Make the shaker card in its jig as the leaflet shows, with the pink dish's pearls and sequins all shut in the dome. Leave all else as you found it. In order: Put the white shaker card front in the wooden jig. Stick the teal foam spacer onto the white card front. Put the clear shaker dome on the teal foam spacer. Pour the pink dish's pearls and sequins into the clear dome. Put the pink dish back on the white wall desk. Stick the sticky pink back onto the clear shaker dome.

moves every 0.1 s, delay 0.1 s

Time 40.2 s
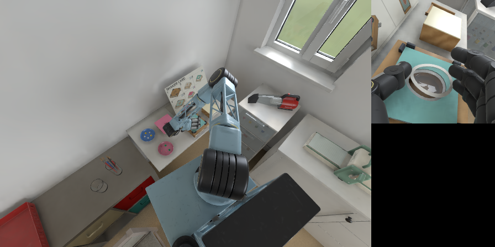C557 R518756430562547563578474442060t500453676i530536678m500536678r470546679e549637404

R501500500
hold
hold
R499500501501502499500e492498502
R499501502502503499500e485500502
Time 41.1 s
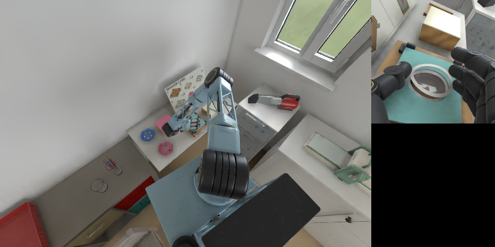C557 R517758431565544562575474440060t500453676i530536678m500536678r470546679e543637405

R500504500
hold
hold
hold
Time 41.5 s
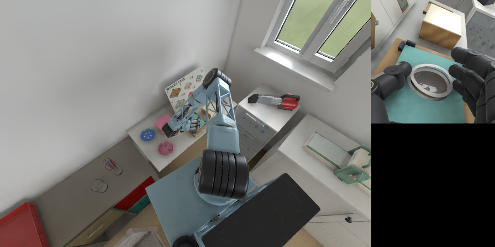C557 R517760431565544561575474439060t500453676i530536678m500536678r470546679e541639405

Rt500501500r500498500
Rt500499500r500499500
Ri500501500m500501500r500501500
Rt500499500
Rt500499500i500502500m500502500r500502500
Rt500498500i500502500m500502500
Rt500494500i500506500m500506500r500505500
Rt500493500i500511500m500511500r500507500
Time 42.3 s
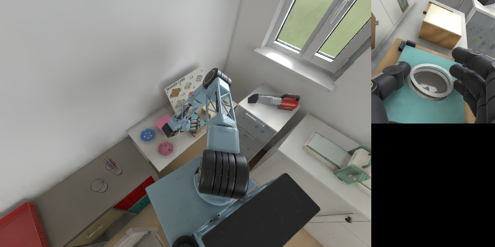C557 R517760431565544561575474439064t500451676i530538678m500538678r470548679e542639405

Rt500495500i500512500m500512500r500505500
Rt500498500r500502499
Rt500501500r500499499
Rr500498500
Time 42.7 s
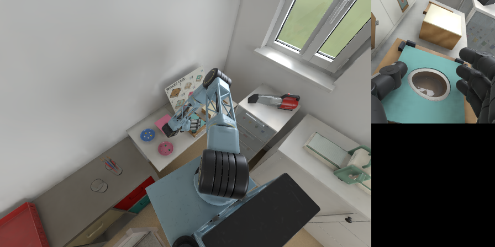C557 R517760431565544561575474439080t500446676i530549678m500549678r470553678e542639405

Rr500498500
Rr500498500
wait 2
R499487498500496500500t500497500i500504500m500504500r500503500
R497474495500492501500t500493500i500508500m500508500r500507500
R491472488499488502500t500490500i500511500m500511500r500510500
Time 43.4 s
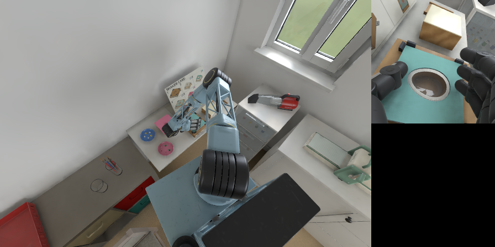C557 R517758430564544563576474441081t500446676i530551678m500551678r470551678e542636405

R486478480498484502500t500488500i500512500m500512500r500511500
R481484475499482502500t500488500i500512500m500512500r500512500
R479488473499482502500t500488500i500511500m500511500r500512500e491487502
R478493472498481501500t500487500i500511500m500511500r500512500e488494501
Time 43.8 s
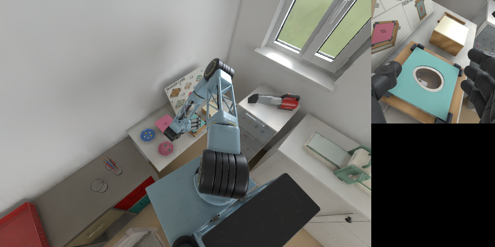C557 R511748423547547575588476460106t500434676i530564678m500564678r470564678e541625406

R479495473498481501500e484494501
R479497472499482502500e481497501
R477499472498482502500t500498500e481498501
R477500472498481501500
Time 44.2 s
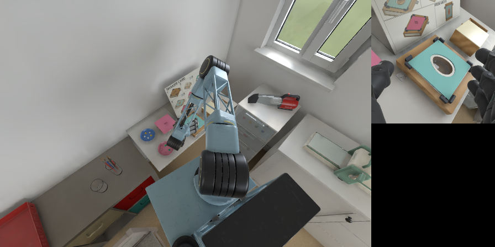C557 R501745411523550583597477487128t500423676i530575678m500575679r470575678e535622407

R478500472498481501500
R478501472498482501500
R479502473497482501500
R478503474497481501500
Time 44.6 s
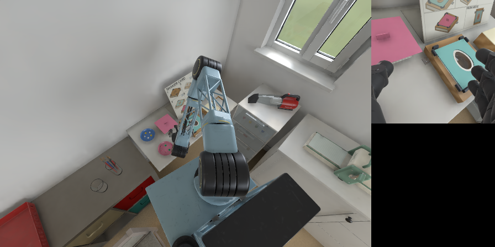C557 R490745398498553585597479515129t500422676i530575678m500575679r470575678e525621407

R478504473498481501500
R478505473498482500500
R478506473497482500500
R479508474497481500500
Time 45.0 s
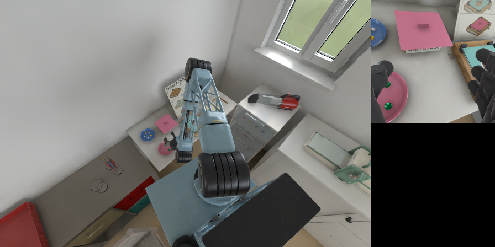C557 R480747386475556579588480542129t500422676i530575678m500575679r470575678e514622406

R479509475497481500500
R480512476497482500500
R482515479497483499500
R487516485498486499500
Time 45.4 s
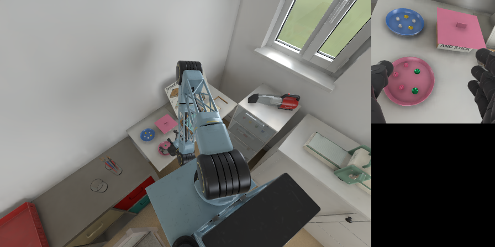C557 R470751375454559567573482566129t500422676i530575678m500575679r470575678e503624405

R492515492499489500500
R498509497499494500500
R500503499
hold
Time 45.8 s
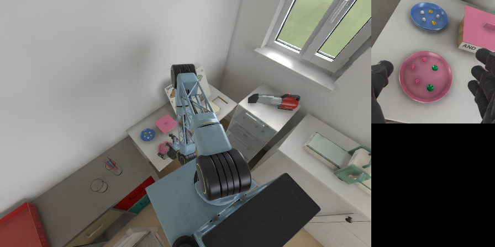C557 R466757370445561557561483577129t500422676i530575678m500575678r470575678e498627403

R500500500
R499500501
R494504504
R489508506
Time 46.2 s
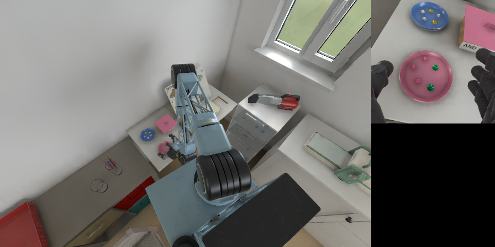C557 R466758370445561557561483577129t500422676i530575678m500575679r470575678e498626403

R488513506
R491516505
R496515502
R499512501
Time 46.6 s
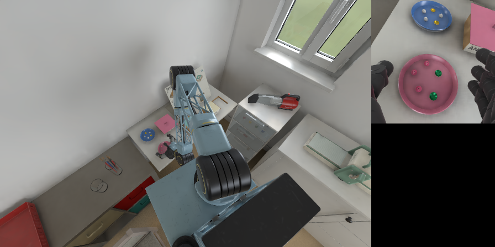C557 R461764373445561557561483577129t500422676i530575678m500575679r470575678e496630403

R500511500
R500510500
hold
R500501500
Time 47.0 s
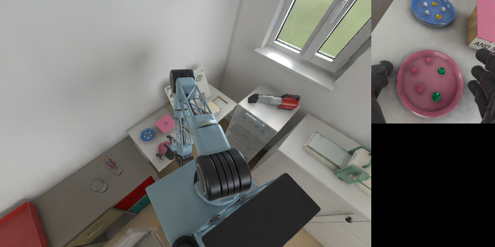C557 R461768373445561557561483577129t500422676i530575678m500575678r470575678e496634402

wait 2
Rt500505500i500497500m500498500r500497500
Rt500508500i500494500m500494500r500494500
Rt500511500i500491500m500491500r500491500
Rt500509500i500489500m500489500r500489500
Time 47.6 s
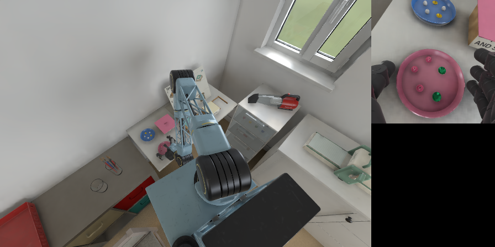C557 R461768373445561557561483577121t500427676i530571678m500571678r470572678e496634402

Rt500507500i500489500m500489500r500489500
Rt500503500i500489500m500489500r500501500
Rt500493500i500489500m500489500r500502500
Ri500488500m500489500
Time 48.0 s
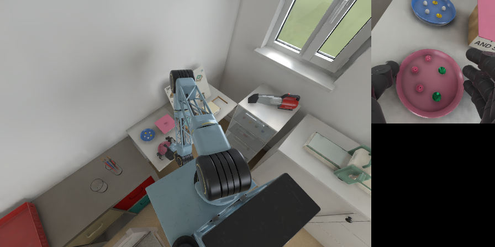C557 R461768373445561557561483577102t500432676i530558678m500558678r470567678e496634402

Rt500501500i500501500m500501500r500498500
Rt500509500i500501500m500501500r500494500
Rt500514500i500499500m500499500r500492500
Rt500504500i500495500m500496500r500501500
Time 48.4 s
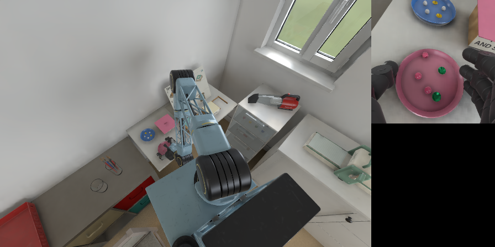C557 R461768373445561557561483577099t500432676i530554678m500554678r470566678e496634402

Rm500495500r500501500
Rt500501500i500496500m500495500
Rt500505500i500500499m500500499r500498501
Rt500509500i500499500m500500499r500496501
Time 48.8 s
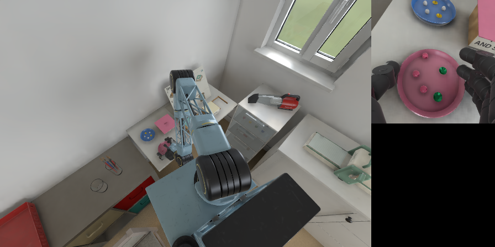C557 R461768373445561557561483577092t500433676i530549678m500549678r470568678e496634402

Rt500511500i500498500m500499500r500494501
Rt500509500r500493500
Rt500509500i500497500m500497500r500490500
Ri500497500m500497500r500489501
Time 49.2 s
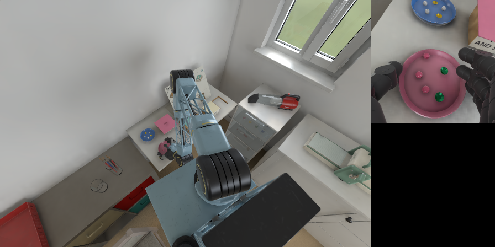C557 R461768373445561557561483577087t500438676i530547678m500548678r470570678e496634402

hold
Rr500489501
hold
R501493500500498500500e496491500
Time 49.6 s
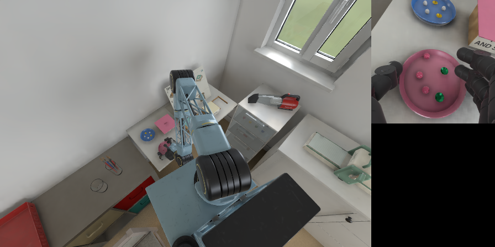C557 R461768373445561557561483577085t500438676i530545678m500546678r470570678e496634402

R502480502500494499500
R505470505499490498500
R511467510499486496500
R516469516499485493500
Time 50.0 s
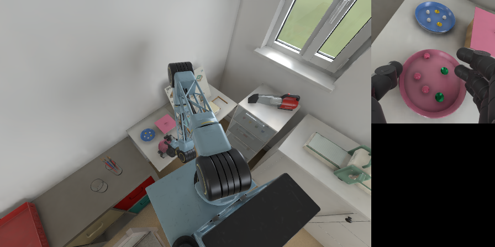C557 R462759375440562550552483584085t500438676i530545678m500546678r470570678e495624403

R519473520499485492500
R521478522500486491500e497444492
R522483522501487490500e495453490
R521487522501489490500e497461490
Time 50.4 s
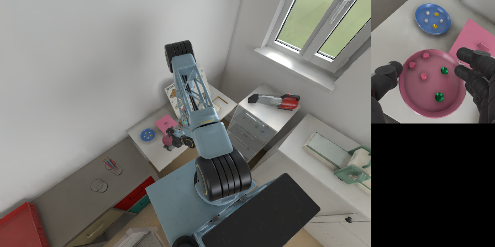C557 R471749383439570537530477593085t500438676i530545678m500546678r470570678e494598401

R520490522501490490500e497466490
R520491521501491491500e495471490
R520492520502491491500
R519494520502492490500
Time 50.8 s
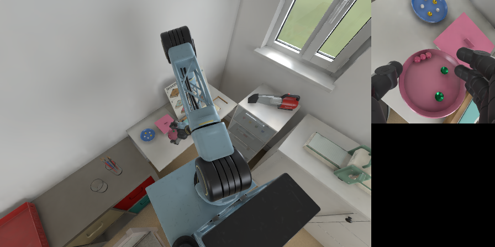C557 R480744392444578529512473595085t500438676i530545678m500546678r470570678e493583397

R519495519502492490500
R519496519503492490500
R520497519504493490500
R520497521504493490500
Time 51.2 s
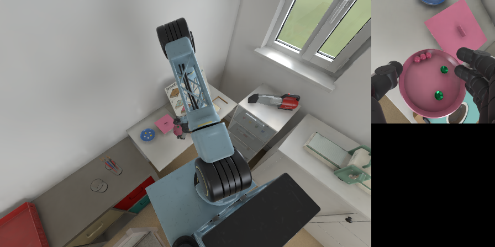C557 R489743400453584526496468595085t500438676i530545678m500546678r470570678e491575394

R520497522504492490500e488493493
R522498521505492489500
R523499522506492488500
R524500523506492488500
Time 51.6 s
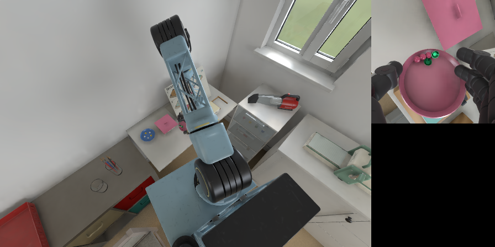C557 R499742409463589527480464591085t500438676i530545678m500546678r470570678e487572391

R525501525507492487500
R526503526508492487500
R526505525508492487500e476518496
R526507525509492487500
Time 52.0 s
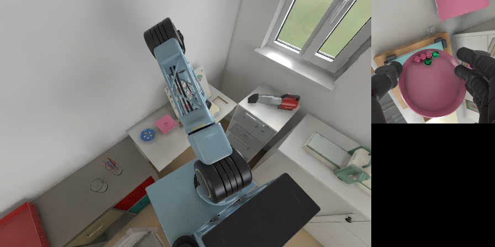C557 R510743421476591532461460583085t500438676i530545678m500546678r470570678e481574390

R525511524510492487500
R521513520509493489500
R514516513508495491500
R508513507506497494500
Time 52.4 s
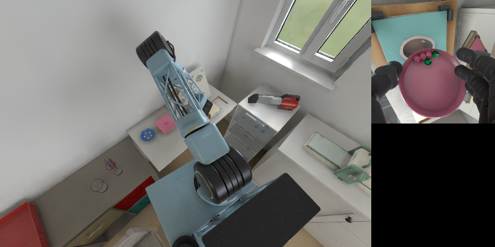C557 R520747430487590541445459573085t500438676i530545678m500546678r470570678e472586389

R503507501503499497500
hold
R500500499501500499500
hold
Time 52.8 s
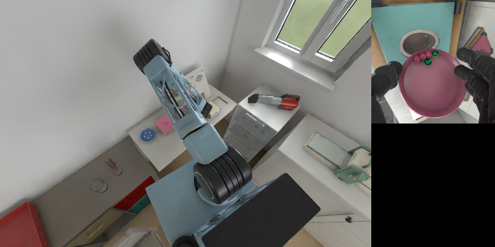C557 R521750431489589544442458570085t500438676i530545678m500546678r470570678e467593389

hold
R499501498503500497500
R498502496505500494500
R496502494506500493500
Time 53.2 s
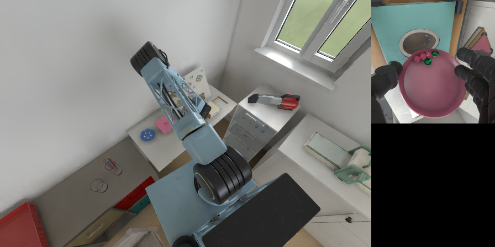C557 R520751431492588547441458569085t500438676i530545678m500546678r470570678e464594387

R496502494507500493500
R498503495507501493500
R498502496506501494500
R498501497504500495500
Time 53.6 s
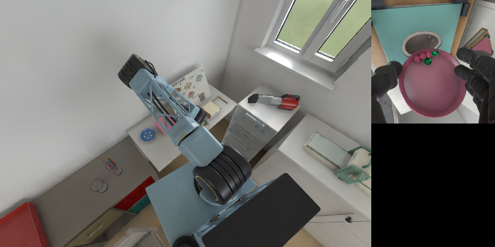C557 R520752429501584555437458565085t500438676i530545678m500546678r470570678e451603380

R499500498504500495500e480515484
R499500498504500496500
R498500497503500496500
R498500497503500496500
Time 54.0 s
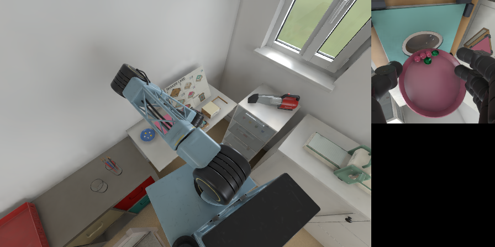C557 R519752428506581559434459563085t500438676i530545678m500546678r470570678e443609374

R498501498503500496500
R498501498503500497500
R498500499504500497500
R499500498504500496500
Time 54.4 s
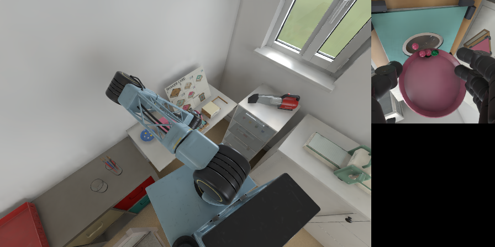C557 R518752427510577563432459561085t500438676i530545678m500546678r470570678e435615367

R498500498503500496500e484514482
R498500498503500496500
R498501498504500496500
R498501499504500497500
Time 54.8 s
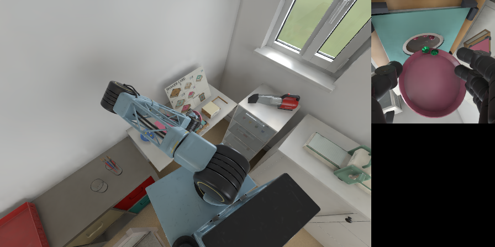C557 R518753426514574566430460559085t500438676i530545678m500546678r470570678e431619361

R498500498503500497500
R499500498503500496500
R499501498503500496500
R499501499502500498500
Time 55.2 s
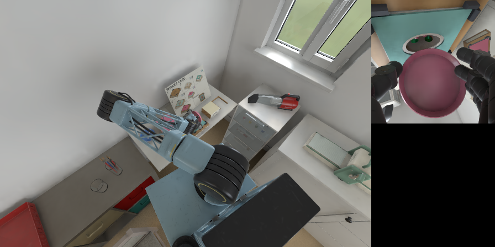C557 R517753426518569570428462557085t500438676i530545678m500546678r470570678e425626353

hold
hold
R500499500
R501497502496500505500
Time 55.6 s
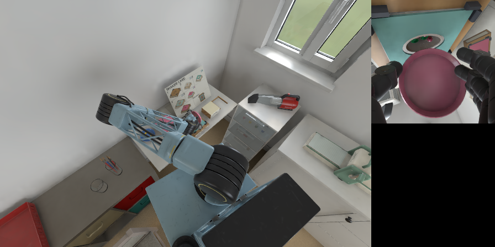C557 R517753426518569570428461557085t500438676i530545678m500546678r470570678e424627352

R504494504491500509500
R508494506489500511500
R507494505489500512500
R504493504489500513500
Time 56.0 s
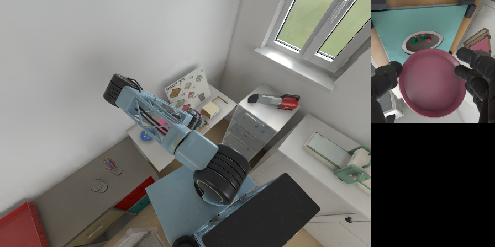C557 R518751427509578561432460562085t500438676i530545678m500546678r470570678e434614365

R505494505489500513500e554459541
R507495506489500513500e554462536
R506495505489500512500e559464533
R505495505489500512500e562466530
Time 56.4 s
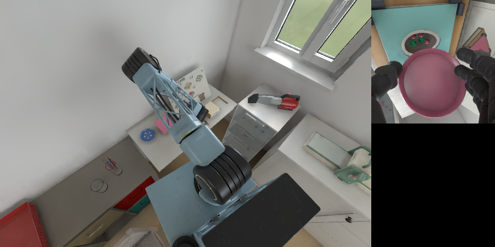C557 R521749429493588547441458569085t500438676i530545678m500546678r470570678e462593386

R505496505489500512500e556473524
R505497504493500508500e538484515
hold
hold
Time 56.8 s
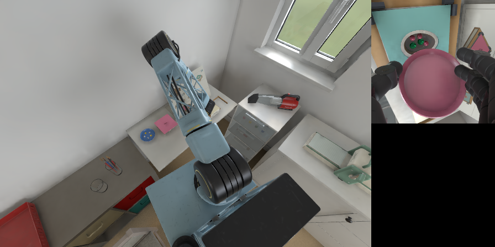C557 R522748431483591539446459573085t500438676i530545678m500546678r470570678e476587392

hold
R499487499498502502500
R496474497496505504500
R489468490495509507500
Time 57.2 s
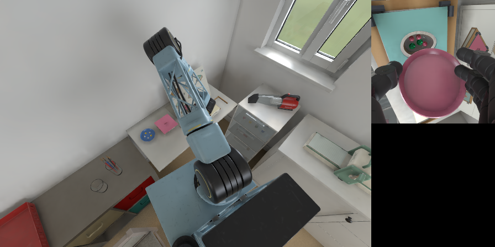C557 R522744430482591537448459575085t500438676i530545678m500546678r470570678e479584391

R482470482493511509500e518460490
R475479477493512510500e512467490
R470489473493512511500e508478493
R468497470493513511500
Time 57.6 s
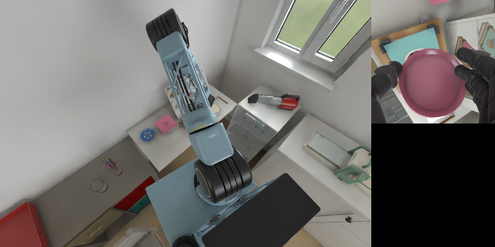C557 R513734422476591532467461586085t500438676i530545678m500546678r470570678e485567388

R469502469494513511500
R469506470495512512500
R469508470496512512500e501510505
R469510470496512512500e498515506
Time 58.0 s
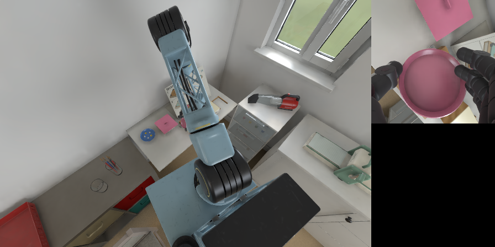C557 R499735409466589531491464593085t500438676i530545678m500546678r470570678e487564387

R469512470497512513500e499520509
R470514470498512513500e498526511
R471515470498512513500e499530513
R471516471498512513500e499536513
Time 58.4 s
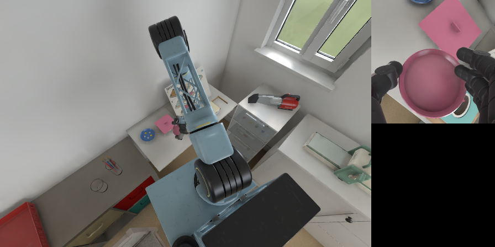C557 R483742394455582535518470594085t500438676i530545678m500546678r470570678e485576392

R472518471499512513500
R472520472500512512500
R473521472500512512500
R474524473501512513500
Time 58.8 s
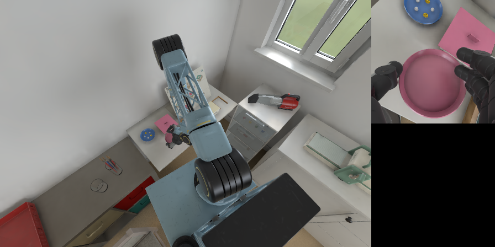C557 R472749384449575542537475589085t500438676i530545678m500546678r470570678e484590396

R476526475502512512500e500567508
R481526480502511511500e500564505
R486526485502509509500
R492522491502506507500
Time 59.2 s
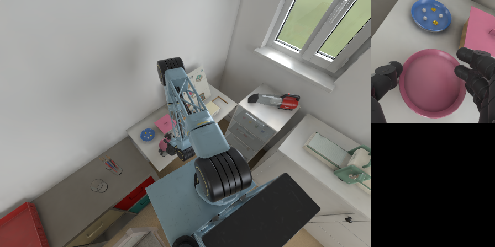C557 R462760375445565553556481581085t500438676i530545678m500546678r470570678e484616399

R497517496501503505500
R499513499
R500511500500501500500
R501507500
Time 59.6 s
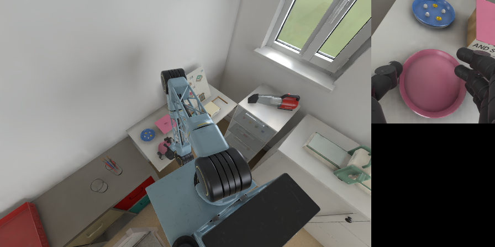C557 R461768373445561557561483577085t500438676i530545678m500546678r470570678e486632399

R501502499500500500500
hold
hold
R500500501t500506501r500492501
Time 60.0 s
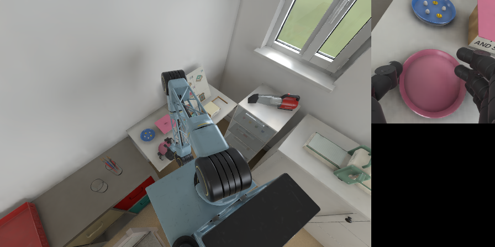C557 R461768373445561557561483577085t500438676i530545678m500546678r470570678e486633399

R500501501t500502500r500497500
Rt500499500r500501500
R500499500i500501500m500501500
Rt500499500i500502500m500502500
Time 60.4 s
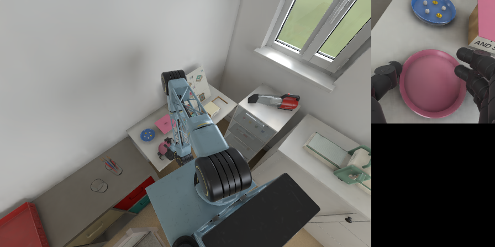C557 R461769373445561557561483577086t500437676i530545678m500546678r470571677e486633399

R500496500t500499500r500501500
R500486502t500497500i500504500m500504500r500503500
R500475507t500494500i500508500m500508500r500506500
R501470520500501501500t500492500i500515500m500515500r500508500e504462503
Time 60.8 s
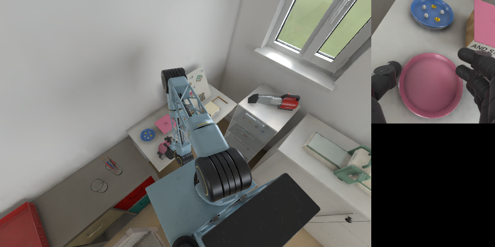C557 R461764374445561557561483577090t500435676i530548678m500549678r470573677e487630400

R501471534500502501500t500491500i500519500m500519500r500509500
R501475543501502501500t500489500i500520500m500519500r500510501
R502478545501502502500t500489500i500517500m500516500r500510501
R502481547501502502500t500489500i500514499m500513499
